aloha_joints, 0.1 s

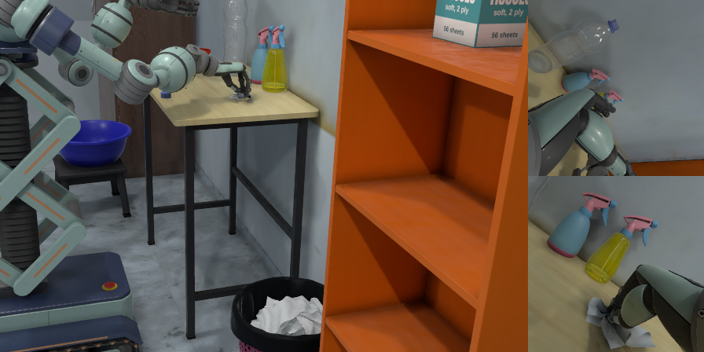R joints 53 9 -63 74 -7 -56 64, 725 15 780, 48 3 -87, 87 8 48, 0, tips 14 38 125, 21 48 125, 4 48 126, -12 47 122. L joints 28 15 16 115 70 -78 81, 566 208 1049, 18 -98 13, -93 -12 35, 96, tips 15 12 123, 21 -106 124, 4 -106 125, -13 -107 122. Torso joints 298. Camera 82 -1925 1265, 33 88 -35, 94 -34 3
[0.480, 0.268, 0.287, 2.008, 1.228, -1.356, 1.410, 1.00, 0.015, 0.012, 0.123, 0.021, -0.106, 0.124, 0.004, -0.106, 0.125, -0.013, -0.107, 0.122, 0.927, 0.158, -1.097, 1.296, -0.127, -0.986, 1.114, 0.00, 0.014, 0.038, 0.125, 0.021, 0.048, 0.125, 0.004, 0.048, 0.126, -0.012, 0.047, 0.122, 0.298]

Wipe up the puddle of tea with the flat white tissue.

[0.479, 0.268, 0.287, 2.010, 1.227, -1.356, 1.410, 1.00, 0.015, 0.012, 0.123, 0.021, -0.106, 0.124, 0.004, -0.106, 0.125, -0.013, -0.107, 0.122, 0.921, 0.197, -1.084, 1.315, -0.113, -0.965, 1.102, 0.00, 0.020, 0.078, 0.103, 0.018, 0.026, 0.113, 0.005, 0.036, 0.118, -0.012, 0.047, 0.122, 0.298]
